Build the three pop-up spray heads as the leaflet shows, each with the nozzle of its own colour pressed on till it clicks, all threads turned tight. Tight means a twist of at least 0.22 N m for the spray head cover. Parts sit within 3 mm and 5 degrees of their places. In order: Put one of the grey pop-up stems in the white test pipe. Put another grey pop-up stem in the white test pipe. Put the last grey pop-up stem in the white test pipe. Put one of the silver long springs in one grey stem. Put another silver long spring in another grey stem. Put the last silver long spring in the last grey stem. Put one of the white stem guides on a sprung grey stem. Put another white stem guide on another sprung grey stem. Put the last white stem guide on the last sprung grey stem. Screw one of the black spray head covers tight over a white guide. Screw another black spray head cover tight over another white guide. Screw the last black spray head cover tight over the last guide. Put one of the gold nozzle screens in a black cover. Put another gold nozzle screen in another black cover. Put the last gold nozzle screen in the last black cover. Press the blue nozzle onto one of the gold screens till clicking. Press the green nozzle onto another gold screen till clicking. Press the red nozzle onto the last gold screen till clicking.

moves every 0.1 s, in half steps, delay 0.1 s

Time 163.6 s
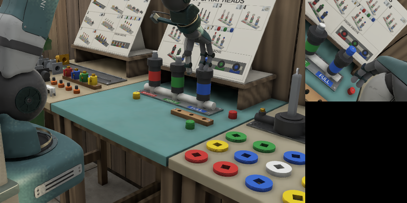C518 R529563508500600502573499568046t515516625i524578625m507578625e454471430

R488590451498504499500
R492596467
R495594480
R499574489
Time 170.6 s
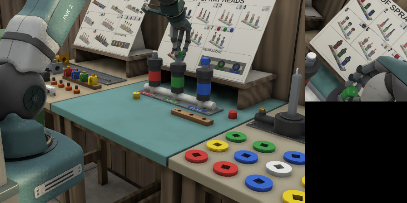C518 R520559559497600508560496580014t513532624i531557624m508564625e463486457

R499532498t510541478m497478490
R499536498t508541478i489484493m497479490
R498534499
R498536499
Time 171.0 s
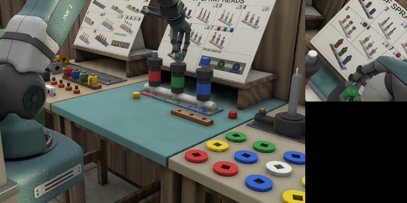C518 R519560559497600508560495580014t512533623i529560625m510565625e463486457

R501536498i493478490
hold
R502526499
R507514498
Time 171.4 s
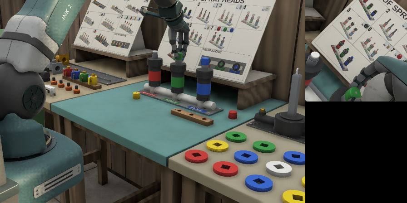C518 R518560559497600509559495580017t508533623i519562626m508566625e462486457

R509508498
R509504498
R507502496
hold
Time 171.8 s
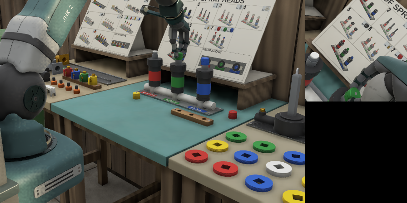C518 R518560560496600507559497580017t510531623i519562625m508565625e463486457

hold
hold
R507504496t506531487i501481493m498484494
R507506496t502510498i501495499m499495499
Rt500499500i499501500m500501500
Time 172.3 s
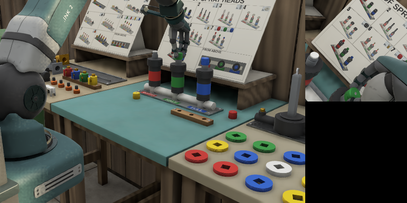C518 R519560560496600507560497580017t510531623i519562626m508565625e463486457

R507502498t500497500i498504500m501503500
R508484494t500494500i498505500m501505500
R514464487498502499500t502484500i500515499m500513500
R534454465498506499500t503486500i502513499m499509500
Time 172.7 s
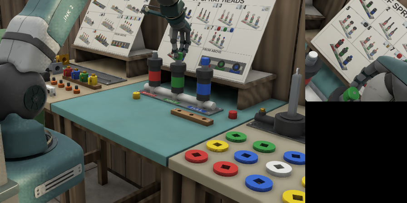C518 R520559559496600507560497580025t511527624i519566626m508568625e463486457

R558462445498510499500t503491500i503509499
R575474429497512497500t502498500
R582486424497512497500i502500501m499500500
R582500422496514499500t501501501
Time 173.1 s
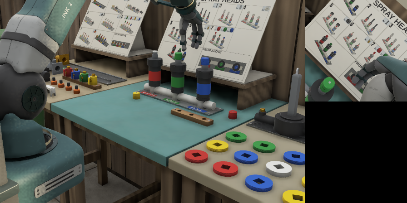C518 R530551549497600505565498576048t514515624i522578625m507577626e464483451

R583514420494514498500
R580530424494512498500t501501500i501499500
R577544427497512497500
R569566435496512499500
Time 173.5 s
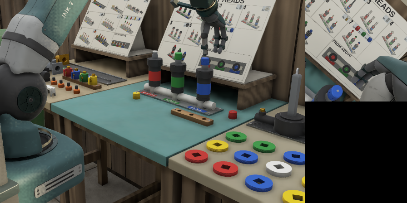C518 R545554533499600502571499570047t515516625i523578626m506577626e469482447

R558580443496510499500
R547594456498508499500
R536602466499506498500
R523606477
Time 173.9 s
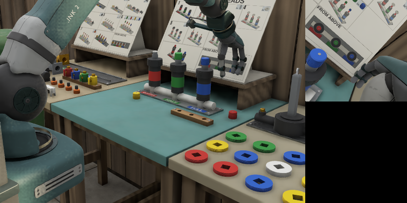C518 R557569522499600501576500565046t515516624i524577626m506577626e475485446

R514600485
R508580492500502500500
R503556497
R502528499
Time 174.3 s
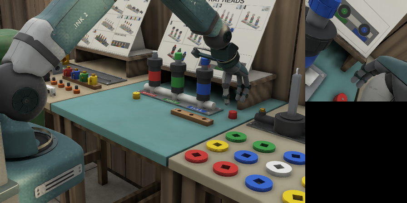C518 R561589518500600500577500563046t515516624i524577626m506577626e482492449

R500510500
hold
hold
R500508500t500505500i500494500m500495500
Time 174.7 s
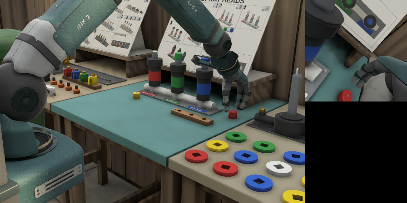C518 R561593518500600500578500563046t515516624i524577626m506577626e483493450

R500520500
R499524502i500494500m500495500
R499520502t500504500i500494500m500495500
R498512499t500503500i500494500m500495500
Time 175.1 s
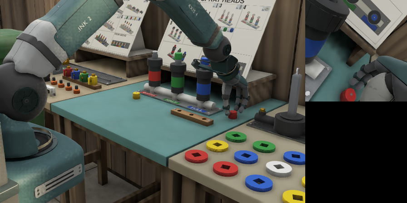C518 R561597518500600500578500563036t515521624i524571626m506572626e484495451

Rt500503500i500494500m500495500
R500500500t500504500i500493500m500494500
Rt500504500i500493500m500494500
Rt500504500i500493500m500494500
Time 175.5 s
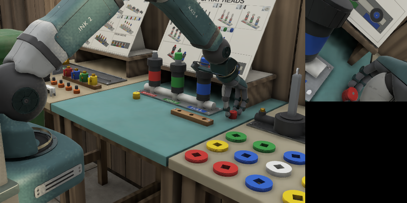C518 R561598518500600500578500563025t515525624i524563626m506566626e484495451

Rt500501500m500494499
Rt500499500i500499499m500494500
R500496500t500504499i499496498m500498499
R500478500t501512497i499494498m500498498
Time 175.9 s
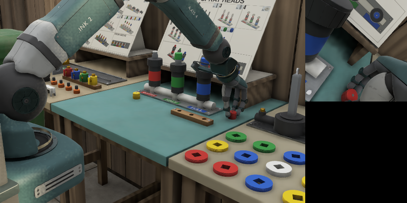C518 R561598518500600500578500563021t515524625i524559626m506560626e484495451

R498454501t501515497i499493499m500497498
R494424507500498500500m500496498
R489404512500496500500i498493498
R481394518500494500500
